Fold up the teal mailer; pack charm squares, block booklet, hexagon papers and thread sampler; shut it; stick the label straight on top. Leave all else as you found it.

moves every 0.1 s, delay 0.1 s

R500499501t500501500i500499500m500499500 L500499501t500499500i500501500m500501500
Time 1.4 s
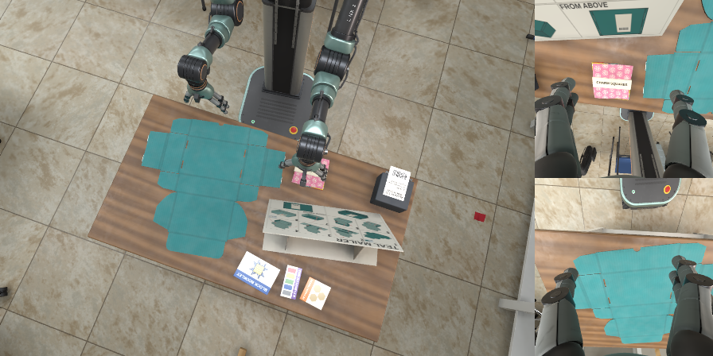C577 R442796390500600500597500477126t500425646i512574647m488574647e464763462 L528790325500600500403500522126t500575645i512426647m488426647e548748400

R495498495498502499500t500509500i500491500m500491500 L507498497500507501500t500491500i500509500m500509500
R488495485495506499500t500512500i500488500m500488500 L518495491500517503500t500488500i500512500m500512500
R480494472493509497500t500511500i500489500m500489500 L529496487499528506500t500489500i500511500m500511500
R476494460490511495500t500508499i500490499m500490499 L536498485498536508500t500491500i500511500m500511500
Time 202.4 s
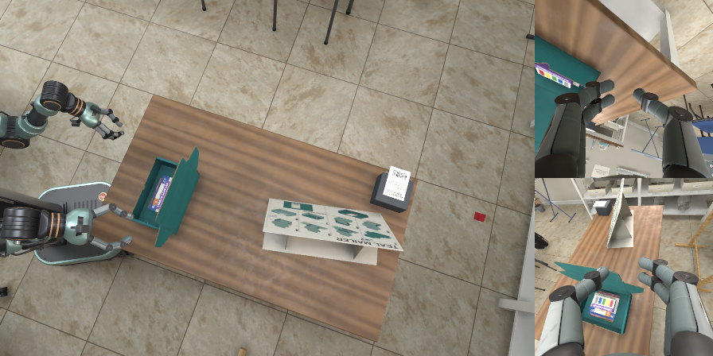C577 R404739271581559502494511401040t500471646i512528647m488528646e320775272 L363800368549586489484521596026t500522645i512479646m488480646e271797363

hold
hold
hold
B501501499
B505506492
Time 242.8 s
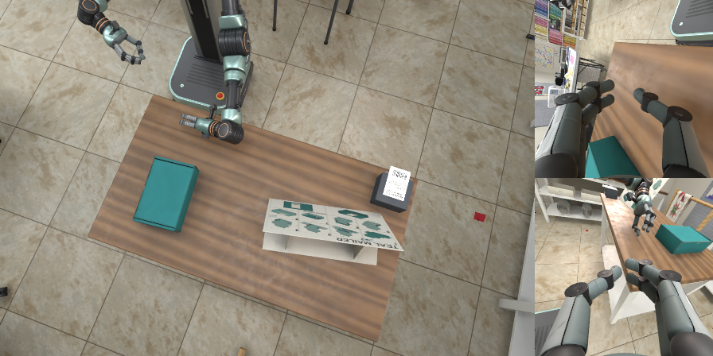C577 R377801441571536440446473420004t500489645i512510646m488510646e360798550 L423816381426553542560580504026t500522646i512479646m488479647e471770435

B492519481
B493515485
B495510490
B497507493
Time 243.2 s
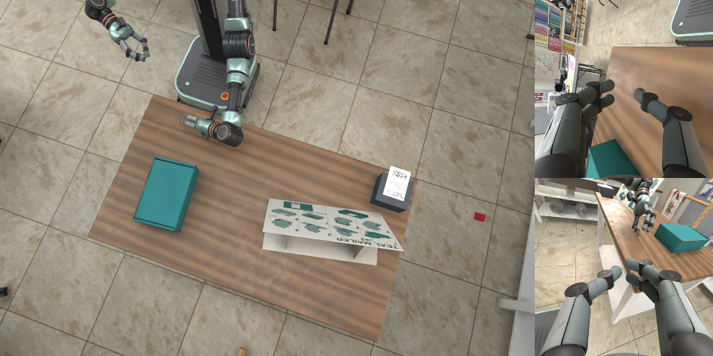C577 R380801444569536437443473423004t500489645i512510646m488510646e368798553 L424816381428553545560580501026t500522646i512479646m488479647e474770433

hold
hold
hold
hold
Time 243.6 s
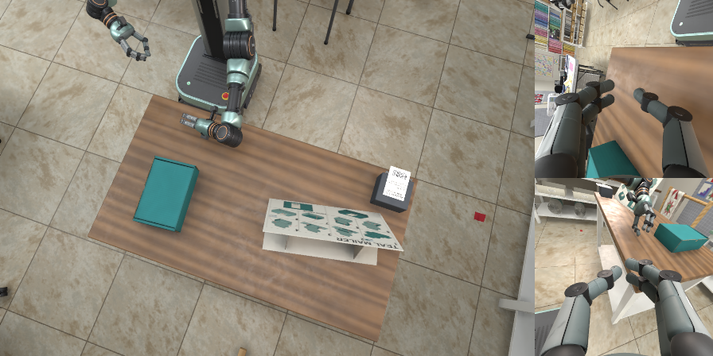C577 R380801444568536436442473423004t500489645i512510646m488510646e369798553 L423816381429553546560580501026t500522646i512479646m488479647e474770433

hold
hold
hold
hold
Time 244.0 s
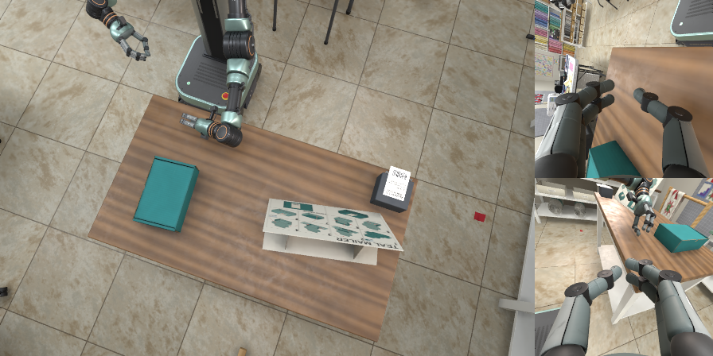C577 R380801444568536436442473423004t500489645i512510646m488510646e369798553 L424816381428553546560580501026t500522646i512479646m488479647e474770433

hold
B503505505
B509514512
B515524521
B521533528
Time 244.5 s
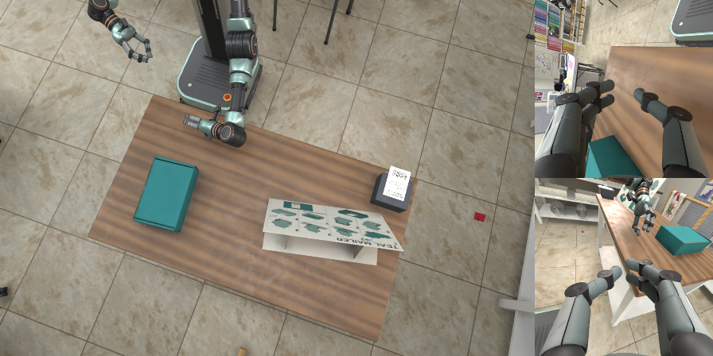C577 R386800438571535439445473421004t500489645i512510646m488510646e372798546 L431815377427554543560580503026t500522646i512479646m488479647e481770429

B525541535
B529548541
B532554546
B533556548
